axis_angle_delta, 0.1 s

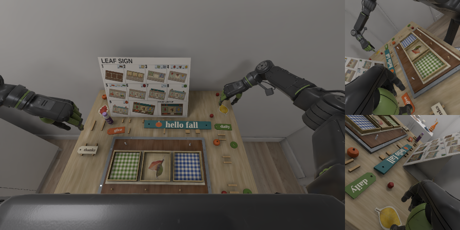R 539 -292 859, -1 2 -100, -9 100 3, 34, tips 15 13 124, 15 80 125, 6 44 74, -10 40 66, -22 39 60. L 316 352 996, 0 0 -100, 1 100 0, 19, tips 15 -23 124, 15 -70 125, 6 -44 75, -10 -40 66, -21 -39 60. Base. Head 0 56. Camera 95 0 1407, 56 0 -83, 0 -100 0

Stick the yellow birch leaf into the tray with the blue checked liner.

right position: -0.1 0.0 -0.3; rotation: -0.88 -0.15 -0.45 0.1; gripper: 3.4; thumb: 0.0 0.0 0.0; index: 0.0 0.0 0.0; middle: 0.0 0.0 0.0; ring: 0.0 0.0 0.0; little: 0.1 0.0 -0.1
left position: -0.1 0.0 0.0; rotation: -0.81 0.50 -0.30 0.1; gripper: 1.9; thumb: 0.0 0.0 0.0; index: -0.1 0.0 0.0; middle: 0.0 0.0 0.0; ring: 0.0 0.0 0.0; little: 0.0 0.0 0.1
head: 0.1 0.1
